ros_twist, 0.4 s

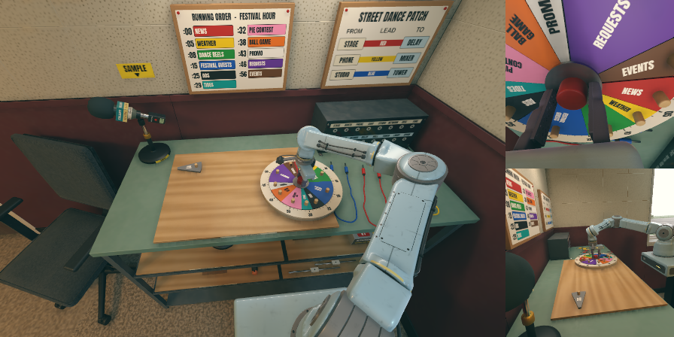R 601 -75 59, 0 1 -100, 100 8 0, 39. Camera 21 177 701, 71 -7 -71, -9 -100 0

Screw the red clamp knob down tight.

twist: {linear: {x: -0.020, y: 0.034, z: 0.000}, angular: {x: 0.03, y: -0.01, z: 2.17}}
gripper: {position: 0.039}
